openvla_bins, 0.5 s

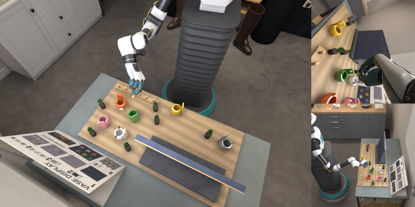R -105 -57 888, -29 85 44, 72 50 -48, 0, tips 15 40 124, 23 57 125, 6 51 124, -10 43 56, -22 42 51. Base. Camera 914, -1 -50 -86

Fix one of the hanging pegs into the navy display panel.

129 128 128 128 128 128 0 128 128 128 128 128 128 128 128 128 128 128 128 128 128 128 161 181 131
